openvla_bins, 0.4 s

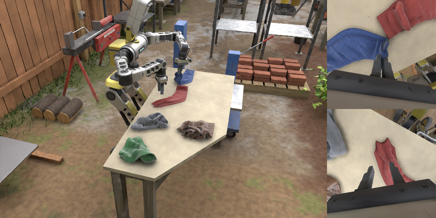R -20 -126 1835, -1 83 56, -35 -52 78, 40. L 129 -294 2131, -15 87 47, -81 16 -57, 5. Base. Camera 1803, 1 -83 -56

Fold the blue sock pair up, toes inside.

128 128 128 128 128 128 94 134 126 135 122 118 131 11 128 128 128
